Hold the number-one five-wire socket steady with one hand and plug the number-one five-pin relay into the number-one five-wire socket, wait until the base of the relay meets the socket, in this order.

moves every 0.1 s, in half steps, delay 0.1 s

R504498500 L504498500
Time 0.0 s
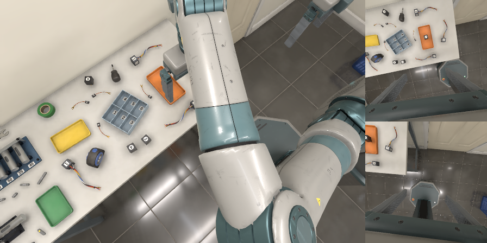C573 R606644372500600500580500561128e663575435 L510633318500600500580500561128e531575236

B499502499
B498508498
R502498498 B496516496
B495525494
B493533493
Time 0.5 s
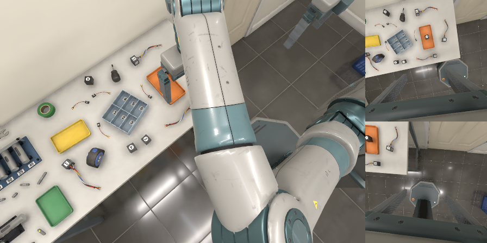C573 R604644370500600500580500560128e662575432 L508633316500600500580500560128e529575234

L499500494 B491540491
B489547489
B488553488
B488557487
B487561485
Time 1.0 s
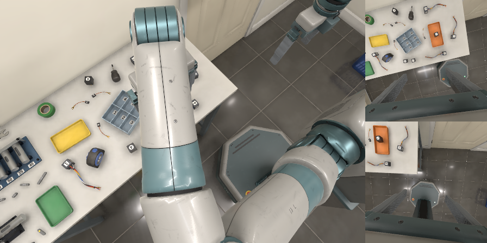C573 R590644353500600500582500557128e651575415 L492633303500600500582500557128e512575222

B486564485
B485566484
B486567484
B486568484
B486566485
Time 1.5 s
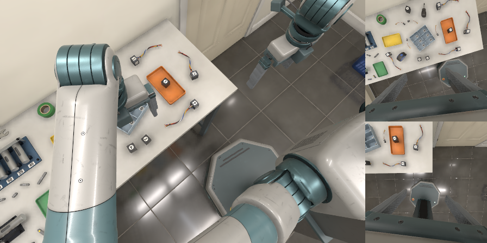C573 R569644331500600500585500552128e635575389 L469633286500600500585500552128e484575205

R502500500 B486564485
B486560486
B487556487
B489551488
B490545489
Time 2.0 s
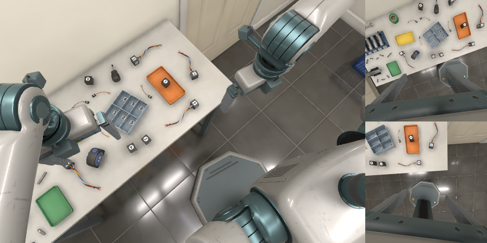C573 R549644311500600500588500547128e617575366 L446633272500600500588500547128e457575189

B491538491
B493531493
B495523495
B497515497
hold
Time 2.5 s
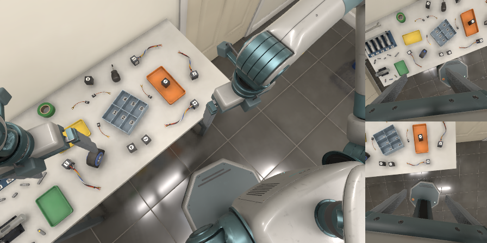C573 R537644301500600500589500545128e607575352 L434634265500600500589500545128e441575181

hold
hold
hold
hold
hold
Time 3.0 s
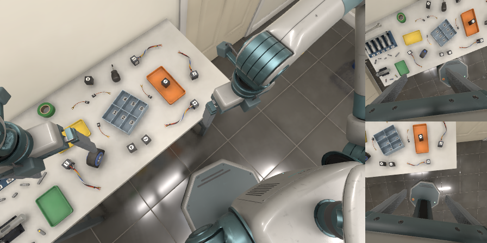C573 R538644301500600500589500545128e605575351 L434633265500600500589500545128e439575180

hold
hold
hold
R481514524500516500491 L486520502500494500490
R459528546500530500482 L467544505500488500480
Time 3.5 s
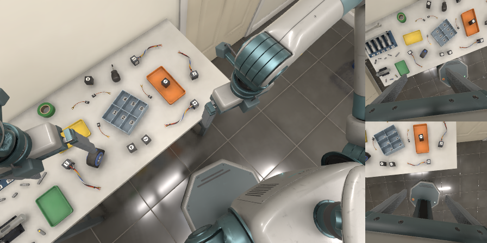C573 R537644301500600500589500545128e605575351 L433633265500600500589500545128e439575180

R443542566500542500500 L453564507500482500500
R438544572500546500491e477524510 L449566509500480500490
R440544572500546502500e475522505 L451566507500480502500
R440542572502546502491 L453564507500480502490
R442542572502546502500 L453564505500480502500
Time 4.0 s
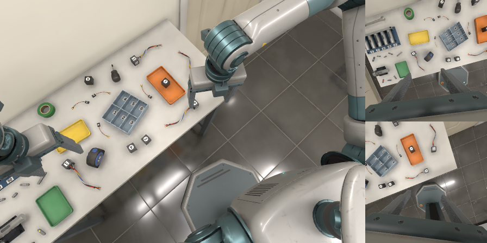C573 R525653315501600499599499515092e601579353 L423647266501600500583500556088e435580182

R440544572502548502491 L453564507502480502491
R438544572502548502500 L451566509502482502500
R438544572502546502491 L451564509502482502490
R438542572502546502500 L453564507500482500500
R440542572502546502491e452530495 L453564507500480500490
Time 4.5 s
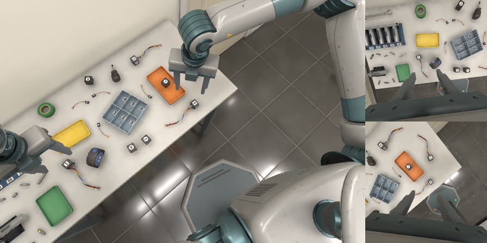C573 R511663331500600499598499480074e593586354 L412662268500600500574500568069e431585185

R440542572502546500500 L453564507500480502500
R440542572502546502491 L453564507502482502493
R440544570502544502500 L459564506502484502500
R442546568502542502496 L465562504502486500500
R449552559502536502500 L476558503500490502500
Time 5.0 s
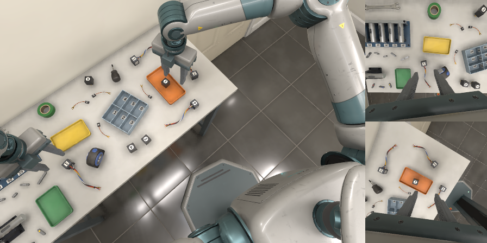C573 R498672346500600499586499448052e583593353 L402676270500600500564500577052e427590190

R457558550502530502500 L482556502500494502500
R468568539502520502500 L490554501
R477570528 L494550501
R488550515 L498534500
R497526506
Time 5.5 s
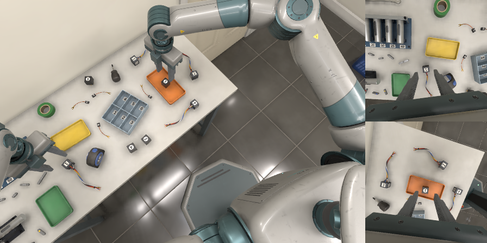C573 R489686356500600499575500434052e574604353 L398689271500600499561501579052e425595194

hold
hold
hold
hold
hold
hold
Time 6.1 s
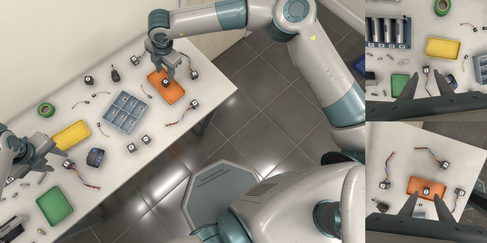C573 R489688357500600500575500434052e574606353 L398690271500600500561500579052e424596194

L504496498
R504496496 L504494498
hold
L504496498
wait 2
R502520498500500500496 L508522497500498500496
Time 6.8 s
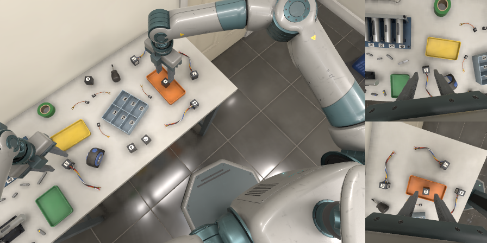C573 R489688356500600500575500434052e574606353 L398690271500600500561500579052e424595194

R502544498e488524499 L513546493
R502562498 L513568493500498500500
R502564498 L507574495
R502558498 L504566496
R504548498 L504556498
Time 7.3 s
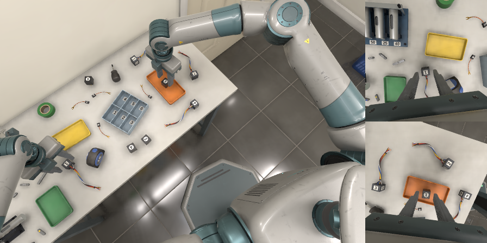C573 R489698356500600500575500434048e573610353 L399701270500600499560501580048e423599195

R502530498 L504534500
hold
hold
hold
R504498498500500500460 L502496498500500500460
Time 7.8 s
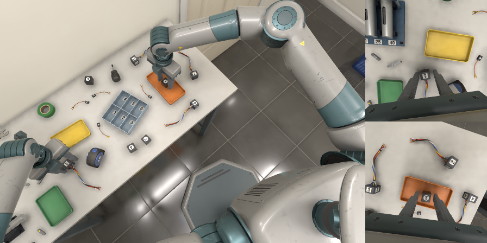C573 R489704356500600500575500434048e572614354 L399708270500600500560500580048e422602197

R504498500500500500460 L502496498500500500460
R504498500500500500460 L502496498500500500460
R504498500500500500490 L504498498500500500490
R502498498500500500490 L504498498500500500490
R502498498500500500490 L502498498500500500490
hold
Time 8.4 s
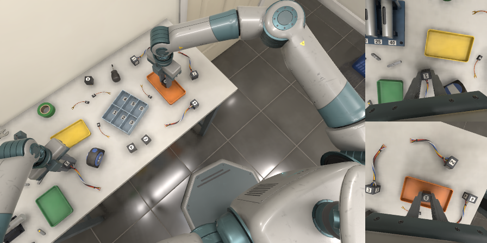C573 R489704356500600500575500434027e572614354 L399708270500600500560500580029e422602197

hold
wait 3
R502460498 L504456498
R502422498500498502500 L504416498
R500398496500494504500 L506384501502500500500
R497400492499488506500 L508382501502502500500
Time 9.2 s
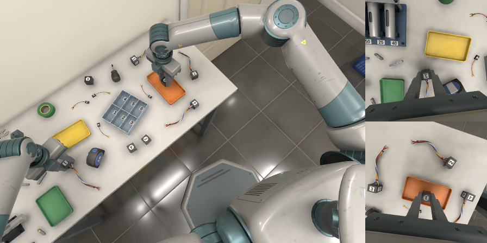C573 R489699356500600500576500434027e573612354 L399702270500600500560500580029e422600195

R491418487499482510500 L513398509504508500500
R483432486499474514500 L516416518508516501500
R480444484498468518500 L527438527514524501500
R478450482500464520500e515486506 L535456534520532502500
R476452477500462520500e515490506 L542468539522538502500
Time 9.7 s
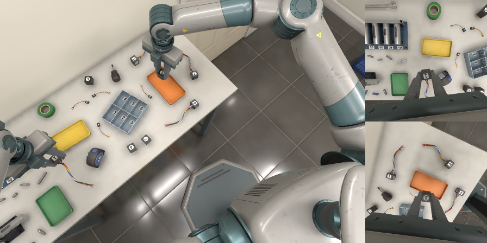C573 R486682354492600499584506446027e577604354 L402682273500600505566497575029e426595190

R476452475500462520500e513492505 L544474543524540503500
R476452477498462522500 L545478545524540503500
R476454477498462522500 L547478545526540503500
R476454477498462522500 L547478545526542503500
R478454476498464520500 L548476543526542503500
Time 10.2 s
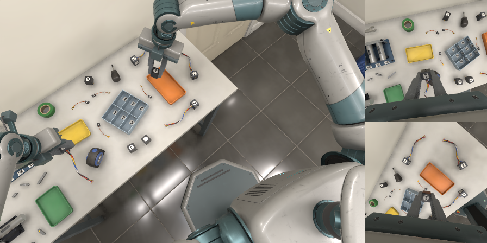C573 R480672349478597494594520472027e581602356 L411676282502598522585487551029e425600184

R478452476498462520500 L548476543526542503500
R478452476498462520500 L548476543526540503500
R478452476498462522500 L550478543526540501500
R478452476498462522500 L550476543526540501500
R478452476498462522500 L550476542526542501500
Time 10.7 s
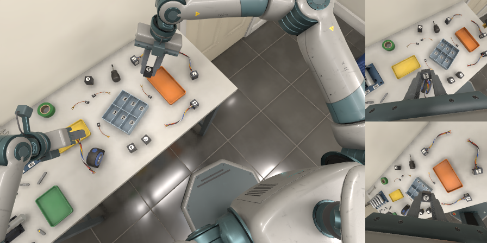C573 R475662344467593485594534499027e583604357 L420672292509592538596482520029e424606181

R479452474498462520500 L550476542526542503500
R479452474498462520500 L550476542526540503500
R481452474498464522500 L550476540526540503500
R481452474498464522500 L550474540526540503500
R481452474500462522500 L550474540526542503500
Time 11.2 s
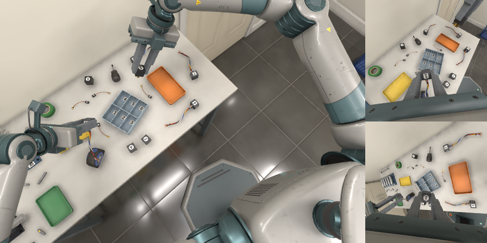C573 R469652339459587472585548524027e582607358 L431667301521584550598483486029e423609182

R481452474500462520500 L552476540526542503500
R481452474498462520500 L552476540526540503500
R483454474498462520500 L552476540526540501500
R483456472498464520500 L550474538526540503500
R479468470500468518500 L550474538526542503500
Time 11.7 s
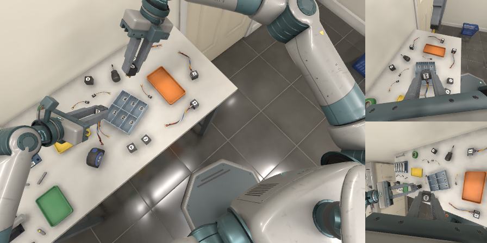C573 R465642334456580459566560545027e577610356 L441663310536575556589491455029e421609187

R478486465498474516500 L549476535524538503500
R474508463499482512500 L536482524518528500500
R474526463499488508500
R475532467 L508494503
R479530472
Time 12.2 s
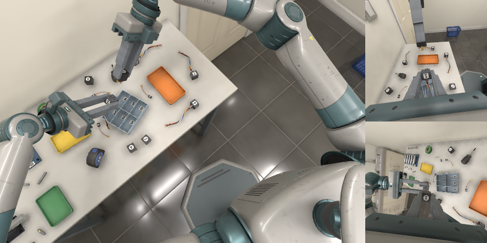C573 R459640327456575450550566555027e570614353 L449659316549567556575500434029e420609193

R486524478
R493516487
R499508494
hold
hold
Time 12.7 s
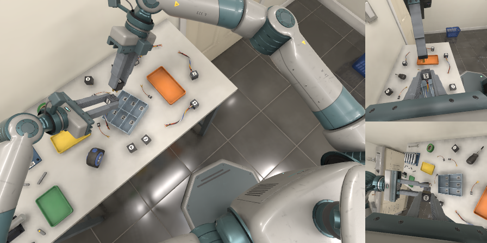C573 R455646323456575450549567556027e568617352 L449659317550566556575500434029e420609193

hold
hold
R499510492
R493522487e487504493
R492526485e487508493
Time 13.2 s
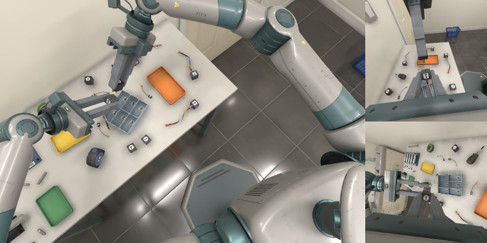C573 R455647323456575450549567556027e567618351 L449659316550566556575500434029e420609193

R493518487500500500500e487508493
R497508492
R501504494
hold
hold
